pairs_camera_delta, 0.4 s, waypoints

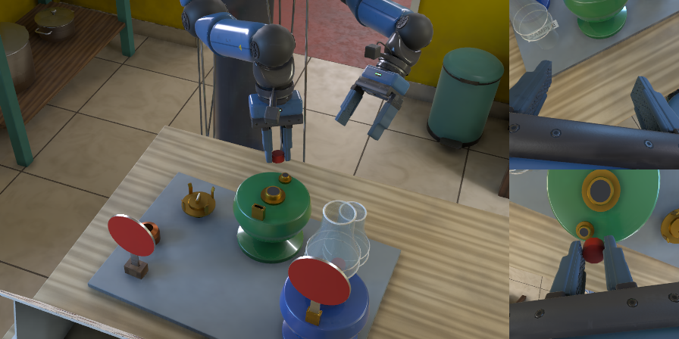R 45 -31 1289, 6 84 54, -99 10 -5, 25. L 214 -91 1368, -51 86 3, -52 -33 78, 94. Base. Camera 1040, 3 -73 -68

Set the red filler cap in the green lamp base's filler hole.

R: position x=+5 y=+5 z=+4 rotation rx=-0.4 ry=-3.9 rz=-2.7 grip=-10 | L: position x=+0 y=+0 z=+0 | base forward=+0 left=+0 turn_left=+0.0
